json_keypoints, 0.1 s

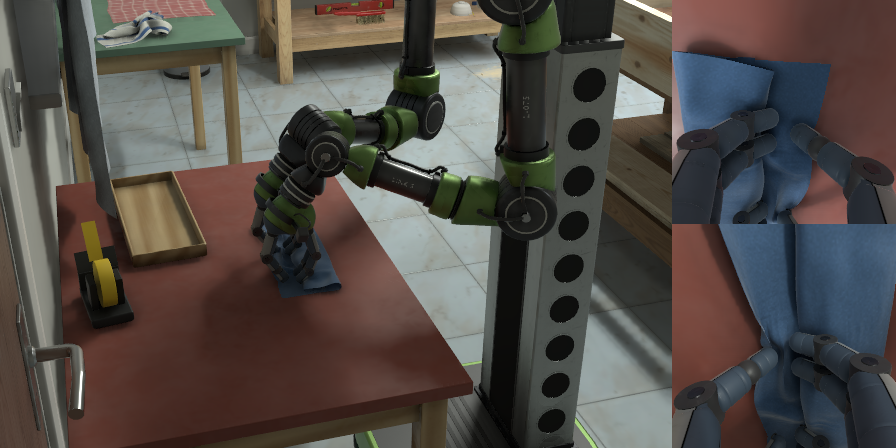R 416 -10 777, 0 0 -100, -100 0 0, 10, tips 0 -14 145, 12 13 147, -12 13 147. L 419 98 777, 1 0 -100, 100 0 1, 10, tips 0 14 146, 12 -13 147, -12 -13 146. Base. Camera 704 1566 1650, -22 -86 -46, -97 25 -1
{"right": {"points": [416.0, -9.2, 897.3, 430.9, -9.5, 777.3, 401.2, -9.6, 777.3], "thumb": [0.0, -13.9, 145.4], "index": [11.5, 13.1, 146.6], "middle": [-11.5, 12.9, 146.6]}, "left": {"points": [417.9, 97.5, 897.3, 433.6, 97.6, 777.4, 403.6, 97.5, 777.2], "thumb": [0.0, 14.2, 145.6], "index": [11.5, -13.0, 146.6], "middle": [-11.5, -12.9, 146.5]}, "base": [0.0, 0.0, 0.000]}

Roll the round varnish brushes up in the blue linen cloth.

{"right": {"points": [386.3, -10.2, 895.8, 401.0, -10.6, 775.7, 370.5, -10.7, 775.8], "thumb": [0.0, -13.9, 145.7], "index": [11.5, 14.3, 147.5], "middle": [-11.5, 12.7, 147.0]}, "left": {"points": [388.1, 97.4, 895.7, 403.4, 97.5, 775.7, 373.0, 97.5, 775.7], "thumb": [0.0, 14.7, 144.9], "index": [11.5, -13.3, 146.7], "middle": [-11.5, -12.7, 146.7]}, "base": [-0.1, 0.0, 0.000]}
